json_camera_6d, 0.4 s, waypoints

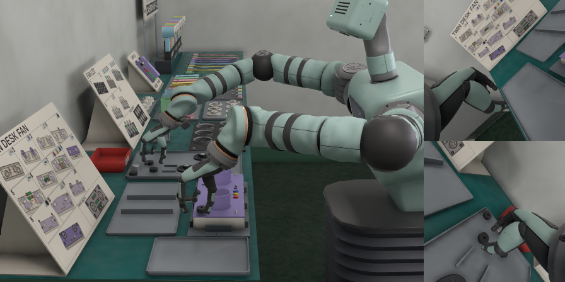R -174 59 1809, 2 96 29, -99 5 -12, 19, tips 13 17 104, 13 62 106, 5 36 62. L -32 136 1226, 1 96 29, 100 0 -3, 18, tips 13 -17 105, 13 -61 105, 5 -36 62. Base. Camera 618, -1 -96 -29
{"right": {"position": [-0.174, 0.059, 1.809], "rotation": [0.135, 0.286, -0.949, -0.991, 0.054, -0.125], "gripper": 0.019, "thumb": [0.013, 0.017, 0.104], "index": [0.013, 0.062, 0.106], "middle": [0.005, 0.036, 0.062]}, "left": {"position": [-0.032, 0.136, 1.226], "rotation": [0.031, -0.289, 0.957, 0.999, -0.001, -0.033], "gripper": 0.018, "thumb": [0.013, -0.017, 0.105], "index": [0.013, -0.061, 0.105], "middle": [0.005, -0.036, 0.062]}, "base": [0.000, 0.000, 0.000]}

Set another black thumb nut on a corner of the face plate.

{"right": {"position": [-0.173, 0.079, 1.812], "rotation": [0.135, 0.287, -0.949, -0.991, 0.054, -0.124], "gripper": 0.020, "thumb": [0.013, 0.016, 0.104], "index": [0.013, 0.062, 0.106], "middle": [0.005, 0.036, 0.062]}, "left": {"position": [-0.032, 0.136, 1.226], "rotation": [0.031, -0.290, 0.957, 0.999, -0.002, -0.033], "gripper": 0.018, "thumb": [0.013, -0.018, 0.105], "index": [0.013, -0.061, 0.105], "middle": [0.005, -0.037, 0.062]}, "base": [0.000, 0.000, 0.000]}
